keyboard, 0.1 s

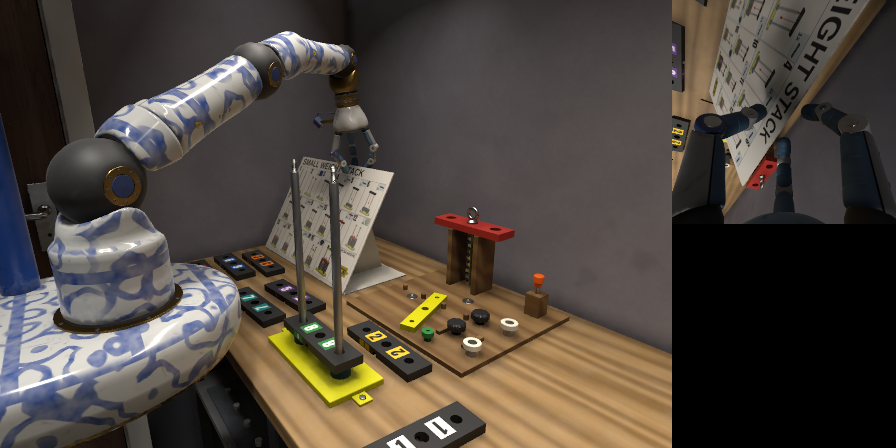R 46 163 1103, 12 99 8, 84 -15 53, 46, tips 0 -31 147, 27 16 147, -27 16 147. Base. Camera 431, -1 28 96, 100 3 0

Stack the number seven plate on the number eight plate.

> a1 r14 s1 i1 l1
